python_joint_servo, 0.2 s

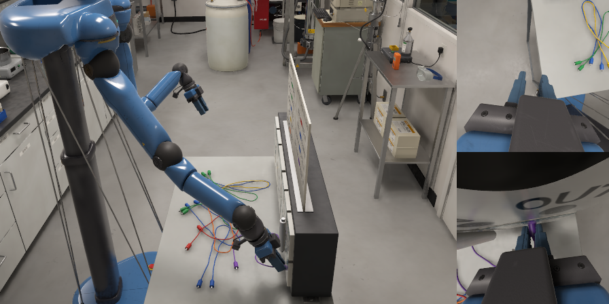R joints 40 38 36 22 -49 -44, 606 -582 76, 51 -6 -86, -13 -99 -1, 13. L joints 39 -5 125 28 -104 -53, 410 354 223, 45 -21 -87, -43 -90 0, 28. Torso joints 831. Base. Camera 367 -1627 1094, 7 87 -49, 100 -9 -3
right.servo_j([0.706, 0.658, 0.629, 0.384, -0.864, -0.760])
right.gripper.move(0.013)
left.servo_j([0.675, -0.094, 2.184, 0.481, -1.813, -0.932])
left.gripper.move(0.028)
torso.move(0.831)
base.move(0.000, 0.000, 0.000)

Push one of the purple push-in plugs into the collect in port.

right.servo_j([0.707, 0.652, 0.637, 0.398, -0.849, -0.771])
right.gripper.move(0.000)
left.servo_j([0.670, -0.090, 2.180, 0.478, -1.812, -0.929])
base.move(0.000, 0.000, 0.001)
